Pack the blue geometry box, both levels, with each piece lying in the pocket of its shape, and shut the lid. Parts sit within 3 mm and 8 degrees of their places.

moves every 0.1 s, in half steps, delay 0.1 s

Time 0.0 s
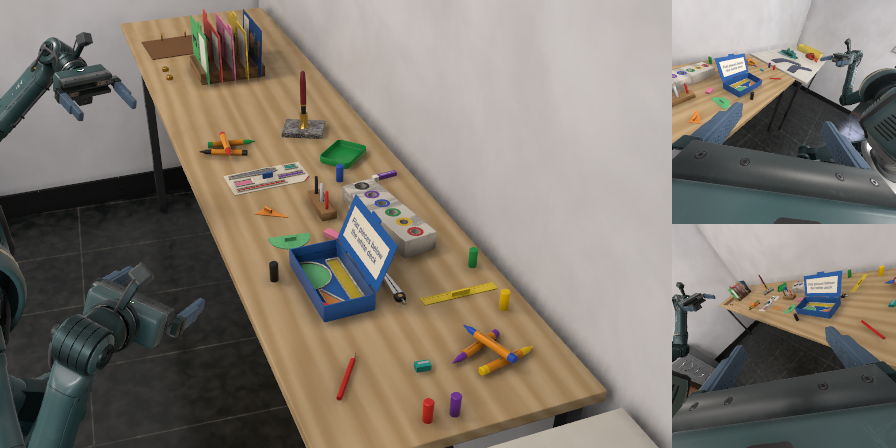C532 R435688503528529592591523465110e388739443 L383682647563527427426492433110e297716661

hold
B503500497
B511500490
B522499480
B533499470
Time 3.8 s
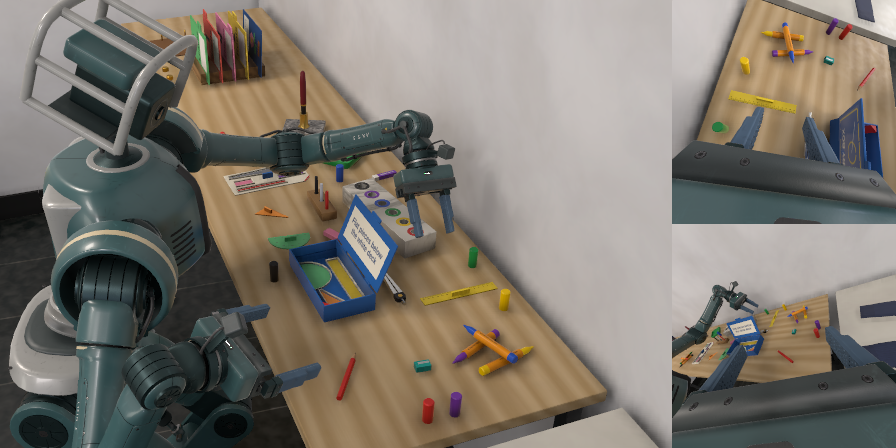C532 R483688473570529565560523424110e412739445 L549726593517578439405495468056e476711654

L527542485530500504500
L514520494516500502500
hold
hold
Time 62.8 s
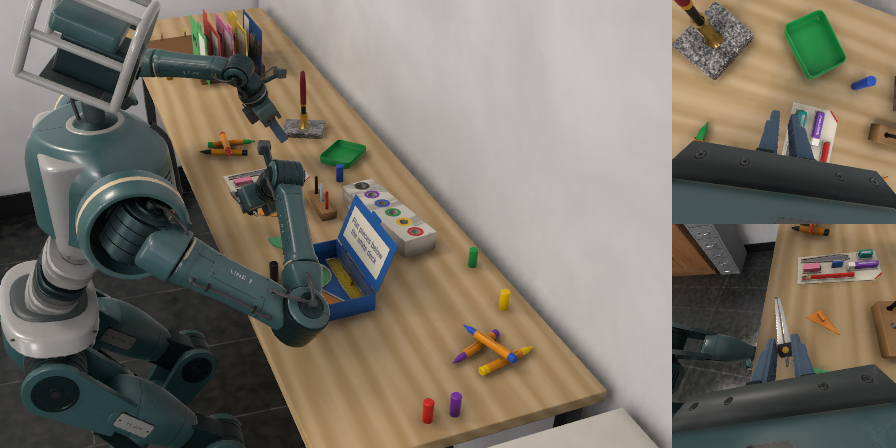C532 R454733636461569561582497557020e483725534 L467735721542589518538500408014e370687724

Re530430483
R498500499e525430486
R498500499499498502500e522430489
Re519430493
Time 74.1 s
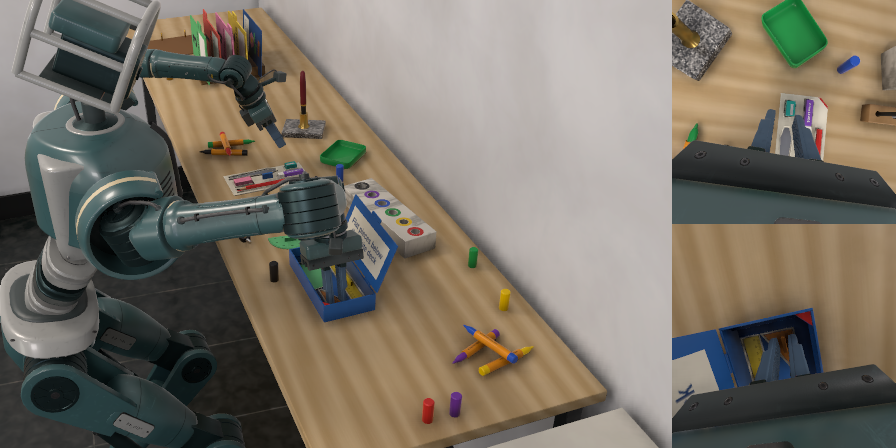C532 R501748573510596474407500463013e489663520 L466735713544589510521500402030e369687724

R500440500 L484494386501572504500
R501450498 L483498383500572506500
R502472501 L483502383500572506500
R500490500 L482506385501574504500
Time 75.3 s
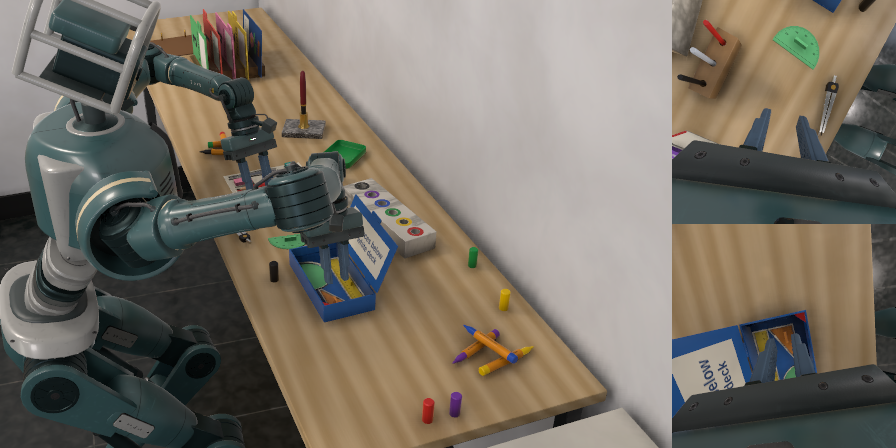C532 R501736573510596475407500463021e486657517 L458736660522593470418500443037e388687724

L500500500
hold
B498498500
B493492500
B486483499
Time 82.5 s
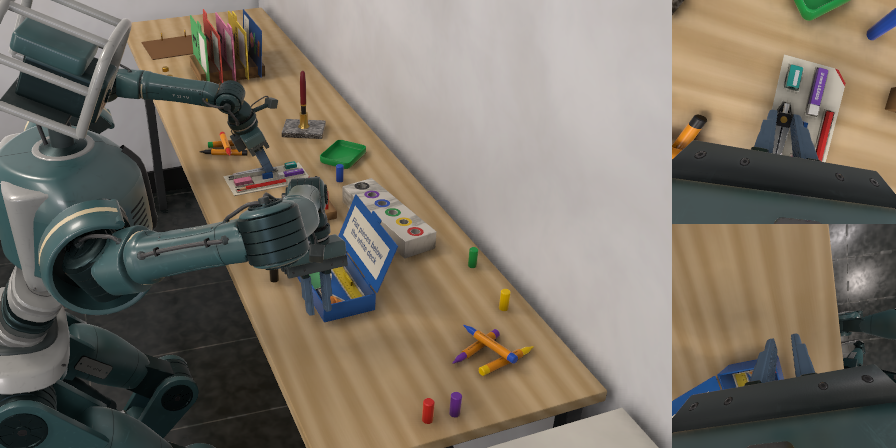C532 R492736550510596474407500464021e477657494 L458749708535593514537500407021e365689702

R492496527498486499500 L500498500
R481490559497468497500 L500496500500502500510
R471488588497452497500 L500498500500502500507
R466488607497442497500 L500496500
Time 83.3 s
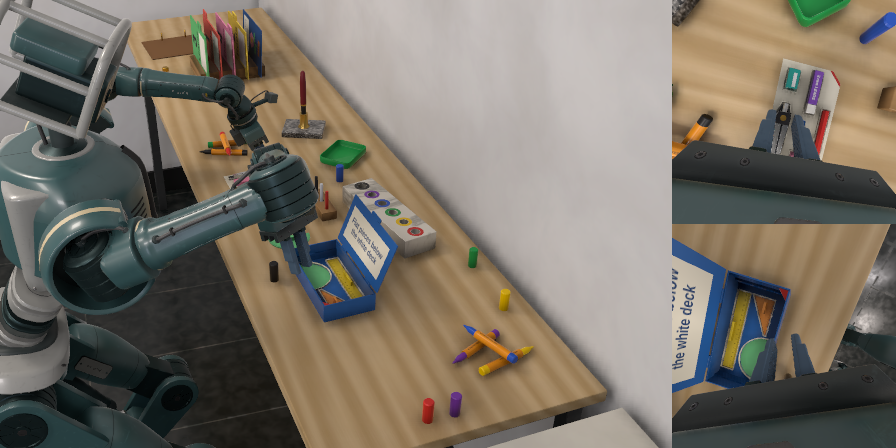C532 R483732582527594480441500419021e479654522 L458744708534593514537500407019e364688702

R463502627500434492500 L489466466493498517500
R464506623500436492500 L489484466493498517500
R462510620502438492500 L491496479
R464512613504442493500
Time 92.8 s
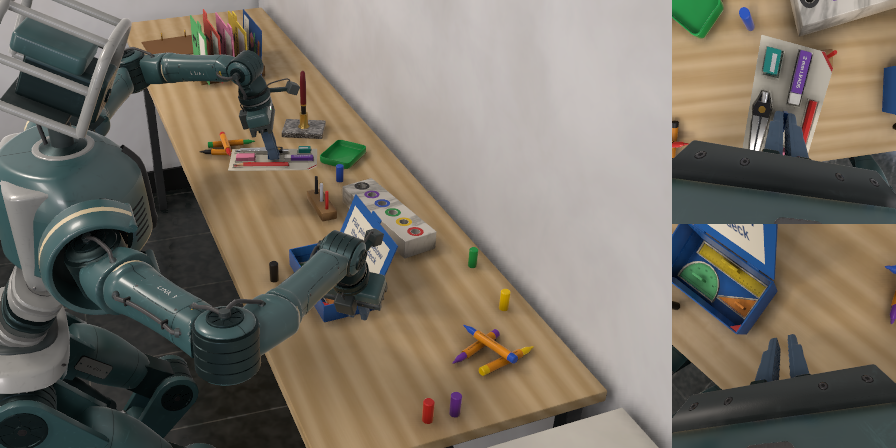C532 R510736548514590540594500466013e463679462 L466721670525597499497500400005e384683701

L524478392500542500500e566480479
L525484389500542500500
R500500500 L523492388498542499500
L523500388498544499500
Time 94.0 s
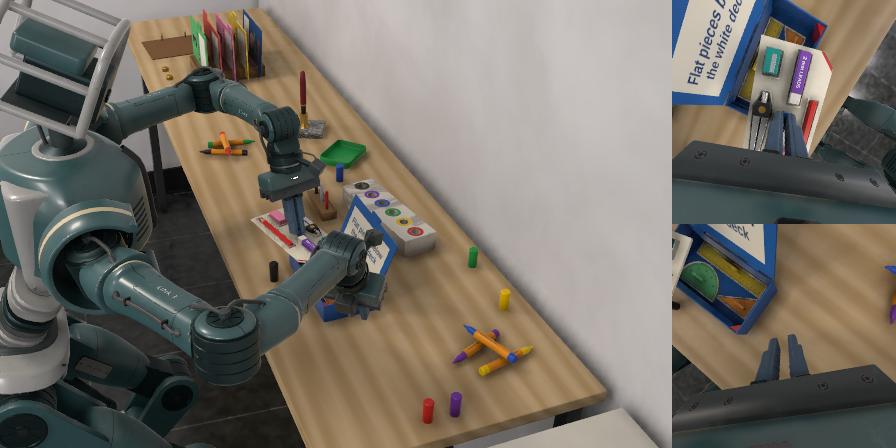C532 R510736548515590540594500466013e463679462 L481727598513597480416500446005e430682673

L515540430498528499500
L509528453501520498500
L505514476
L502504492
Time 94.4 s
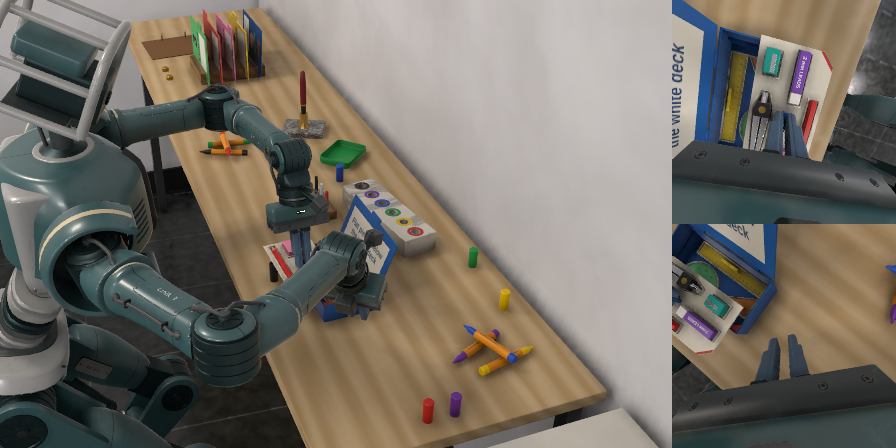C532 R510736548514590540594500466013e463680461 L484735584509597477407500463005e439687660

hold
hold
L516500511499500504500
L532502519500500506500
L540502521502500509500
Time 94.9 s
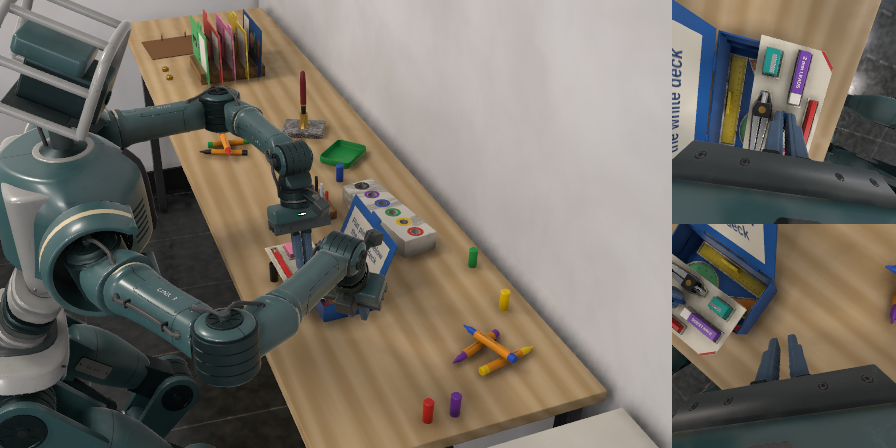C532 R510736548514590541594500466013e463680461 L485736585508597477407499463005e439687659

L540504521502500509500
L536506520502500507500
L532510519503500505500
L518512509
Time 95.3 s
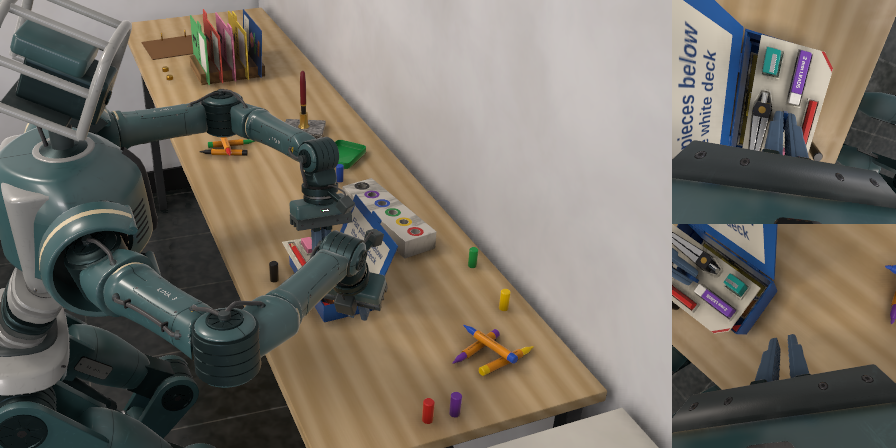C532 R510736548514590540594500466013e463680461 L494737589502598478407494463005e441688655

L510514503499498502500
L509512498
L512506495501500498500
L507504496502502494500
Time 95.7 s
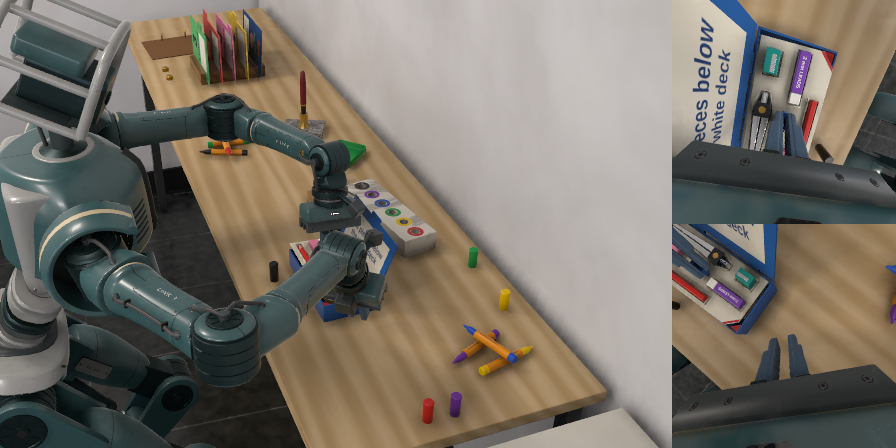C532 R510736548514590541594500466013e463680461 L497740591500598478408492463005e442689653

L502506499505500491500
L500510500503500490500
L500510500501500490500
L498512501500500494500
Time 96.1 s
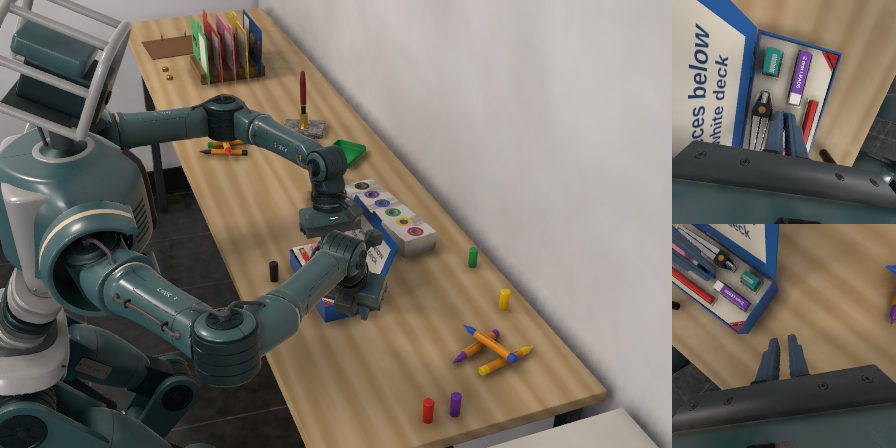C532 R510736548514590541594500466013e463680461 L498741590506598480407498463005e442689653

L498514501497500497500
L499516502496500499500
L499516502496500499500
hold
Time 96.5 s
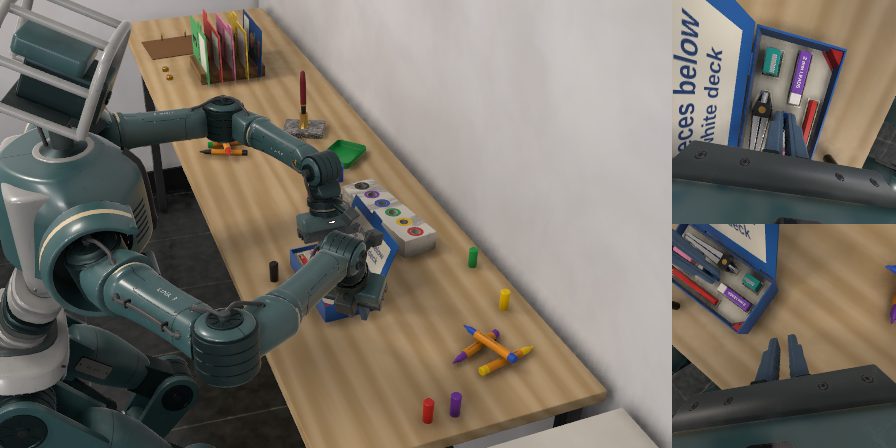C532 R510736548514590541594500466013e463680461 L498744590509597479407500463005e441691655

hold
hold
L500500500500500500510
L500500500500500500508
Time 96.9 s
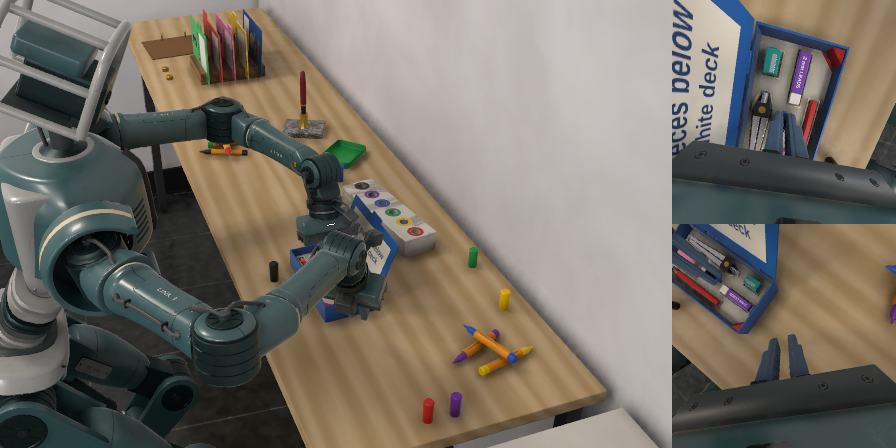C532 R510736548514590541594500466013e463680461 L498745590509597478407500463005e440692656

hold
hold
L500496500
L500470500
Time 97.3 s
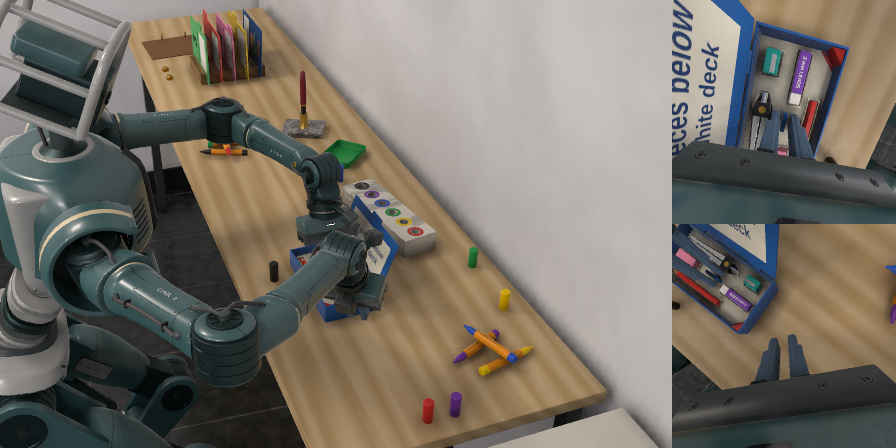C532 R510736548514590541594500466013e463680461 L498745590509597478407500463013e440692656

L500438500
L500412500
L502398501502500501511
L517394505502500499500
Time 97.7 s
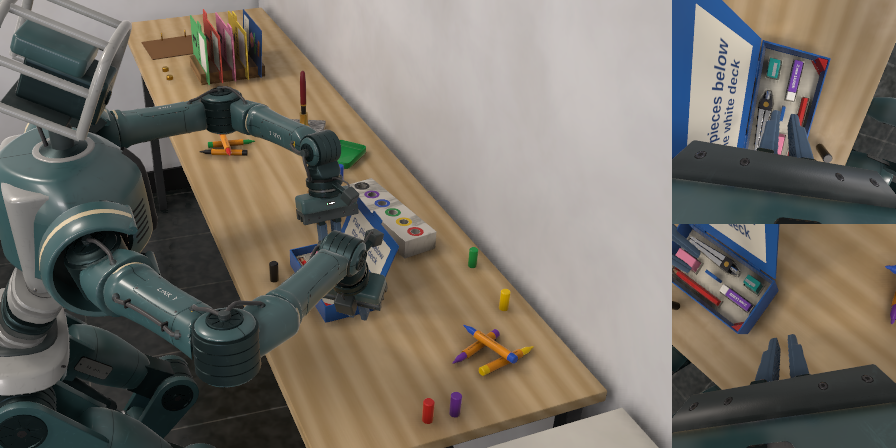C532 R510736548514590541594500466013e463680461 L498730590509597478407501463013e441686656

L538402513501500496500
L571428528502500492500
L596456537503500490500
L586476532505500491500
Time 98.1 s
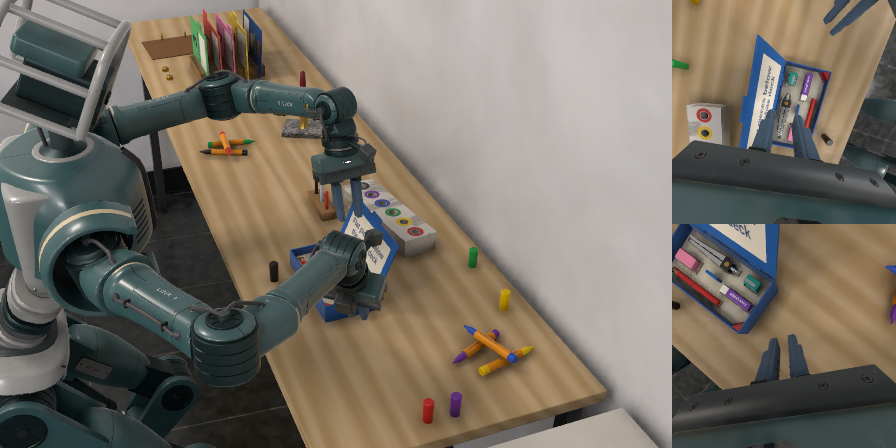C532 R510736548515590540594500466013e463680461 L509712595513597479407505463024e442675650

L562488524504500493500
L534496514
hold
hold
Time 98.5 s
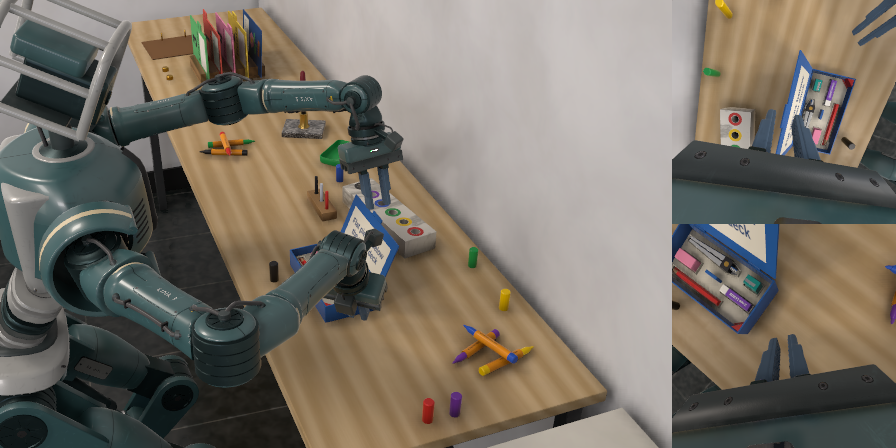C532 R510736548514590540594500466013e463680461 L520709599516597481407508464024e445673640

hold
L502524501
L501546498
L491542495501500498500
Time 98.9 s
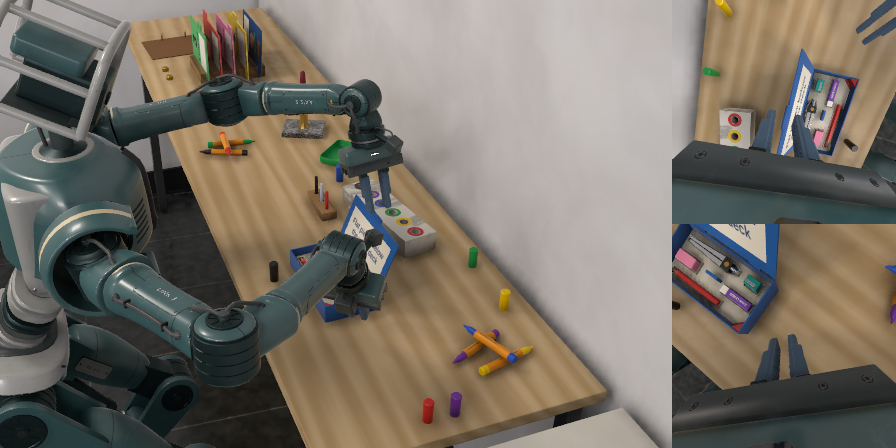C532 R510736548514590541594500466013e463680461 L520713599517597481407509463024e445674640

L478522490502500494500
L464504486503500490500
L453494483503500488497
L445494481506500485500
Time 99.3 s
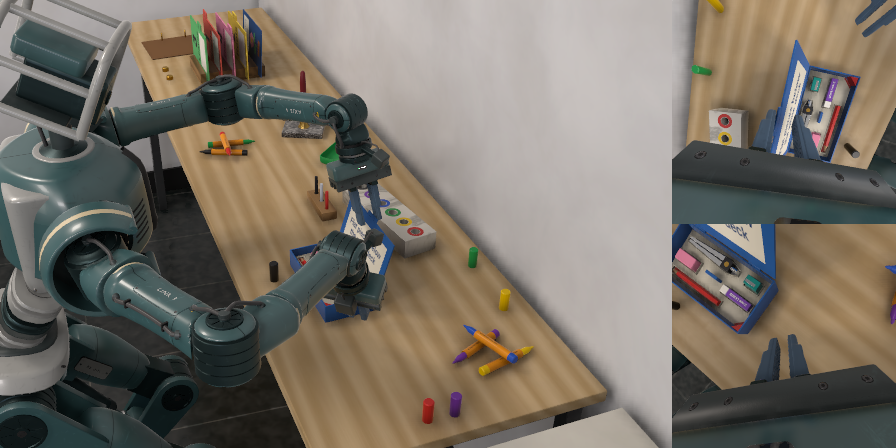C532 R510736548514590541594500466013e463680461 L515717596522596483408515463024e443677648

L441500479506500485500
L444510478507500483500
L446520479507500481504
L446530479507502481500
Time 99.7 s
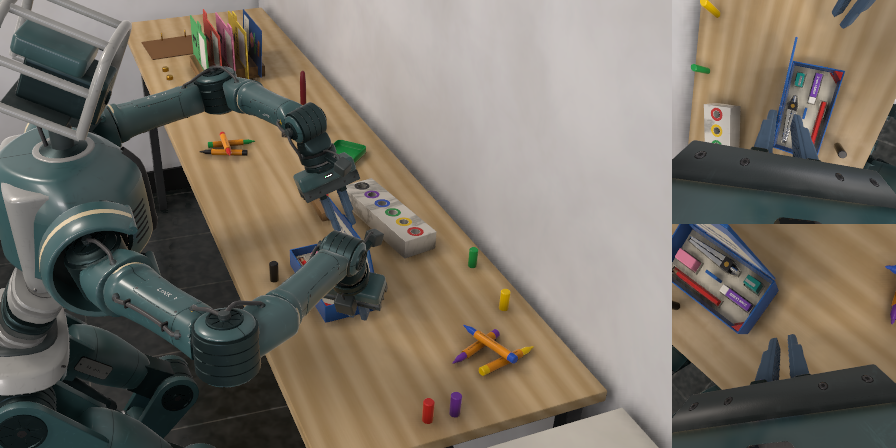C532 R510736548514590541594500466013e463680461 L502718592535593488411529464022e439675657

L450538480507502481500
L457542482507500481500
L464544486507500483503
L474544491506500487500
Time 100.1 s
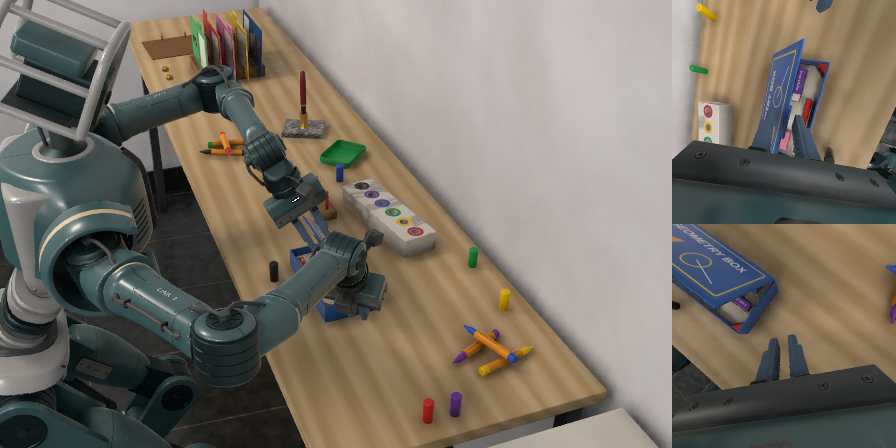C532 R510736548514590541594500466013e463680461 L492726588548587493416543467028e437676661

L479542492505500489500
L485538494
L490534497501500498500
L494530498
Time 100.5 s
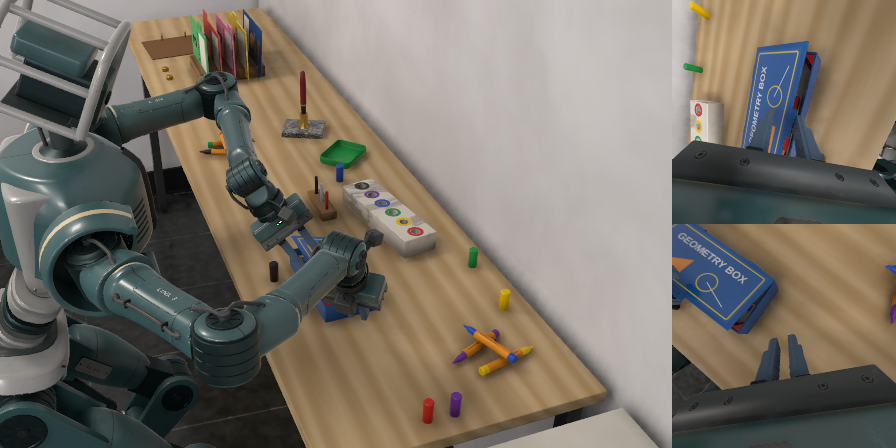C532 R510736548514590541594500466013e463680461 L488735586554584495419550468028e438680660

L496526499
L496524499
L498522499
L500520500
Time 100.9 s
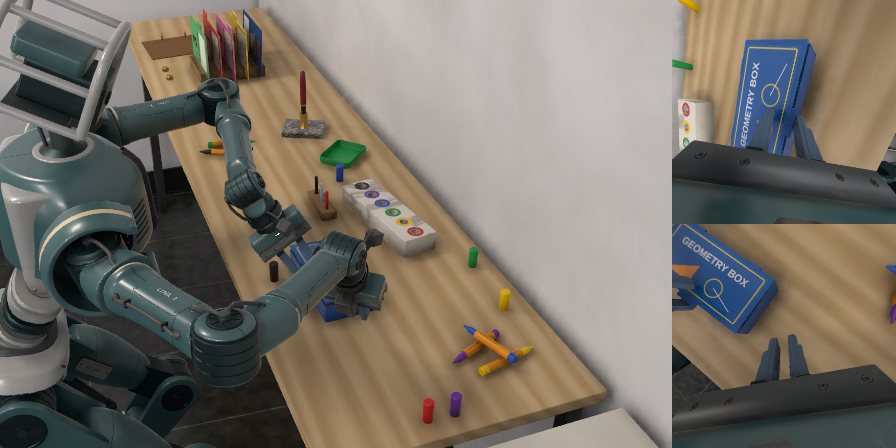C532 R510736548514590541594500466013e463680461 L487741586554584495420550468028e438683660

L500520500
L500522500
L500524500
L500524500
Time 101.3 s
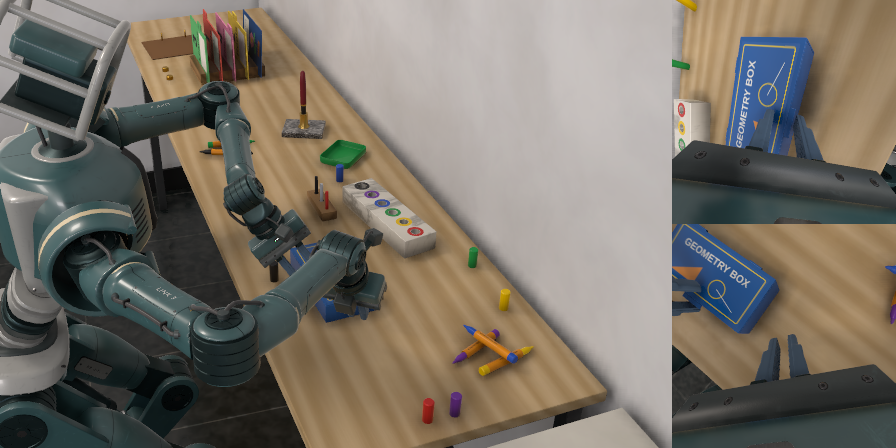C532 R510736548515590541594500466013e463680461 L487743586555583495420551468029e439685660

hold
hold
L500508500
L496494499e500486500
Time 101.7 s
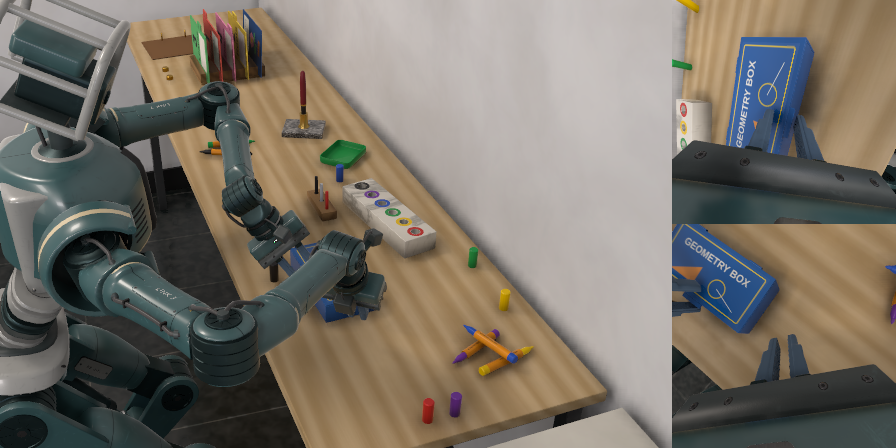C532 R510736548515590541594500466013e463680461 L487743586556583496421552468030e439685660

L487472501
L479450500499500502532
L475434501496502507500
L472420503492504514500
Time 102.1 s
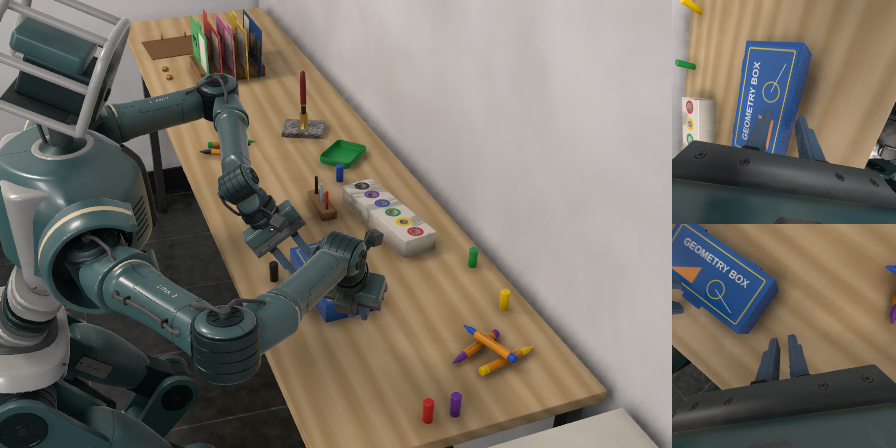C532 R510736548514590541594500466013e463679462 L484736586554584495419550468038e438681661

L470412502490504520500
L471414498490506522500
L478430496491506518500
L485452500492504512500
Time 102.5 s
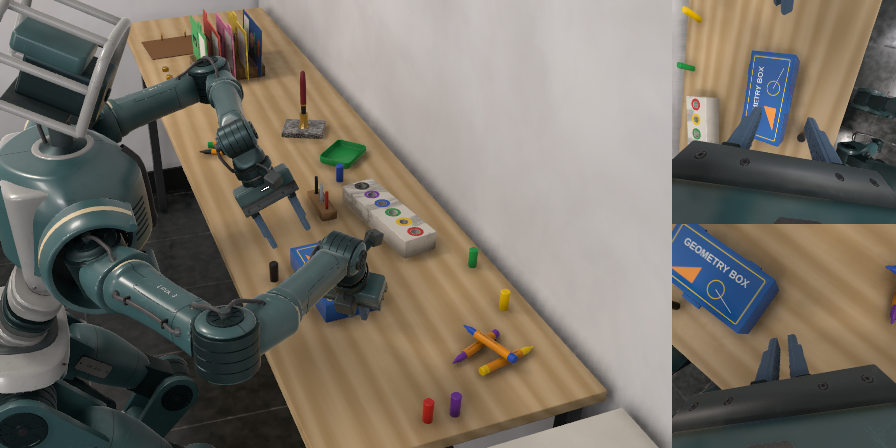C532 R510736548514590541594500466013e463679462 L478717586541590487412535468060e435673665

L494476500
hold
L500500500
L500500500
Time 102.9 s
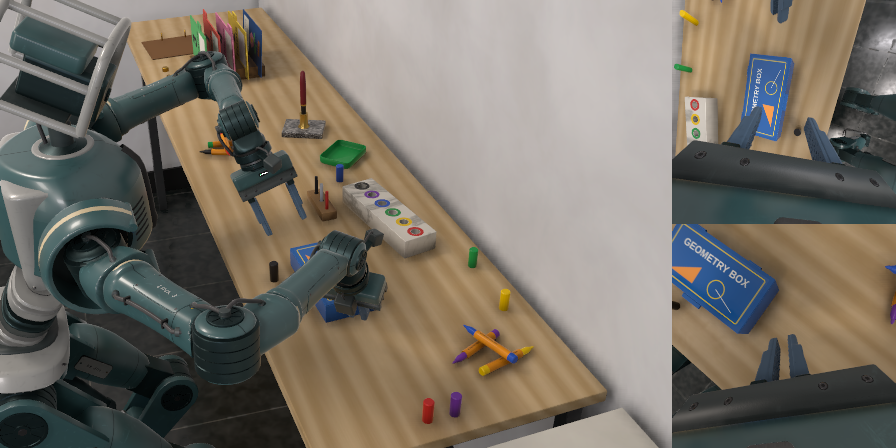C532 R510736548514590541594500466013e463679462 L476712586537591484410531468060e434670666

hold
hold
hold
hold
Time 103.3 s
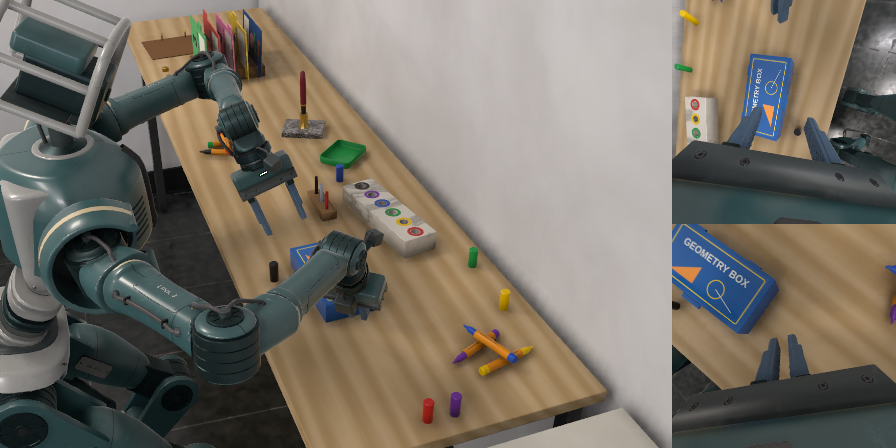C532 R510736548514590541594500466013e463679462 L476712586537591484410531468060e434670666

hold
hold
hold
hold
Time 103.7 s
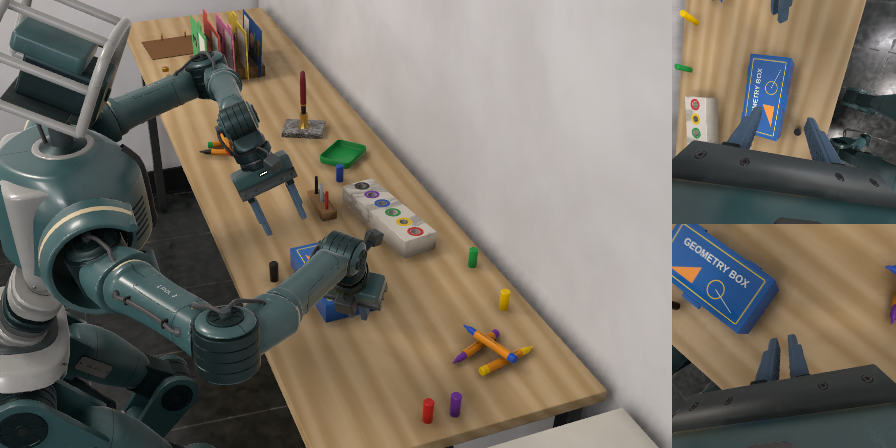C532 R510736548514590541594500466013e463679462 L476712586537591484410531468060e434670666

done
